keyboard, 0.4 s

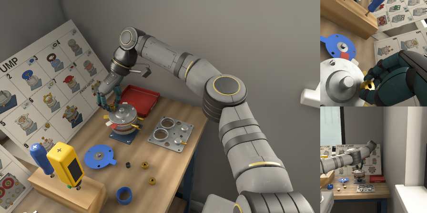R -167 532 563, 0 100 -1, -83 -1 -55, 11, tips 14 27 104, 21 51 105, 5 51 104. Base. Camera 638, -2 69 72, 100 3 0

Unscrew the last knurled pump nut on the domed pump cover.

> x11 thumb -1 -1 0 index 0 -1 -1
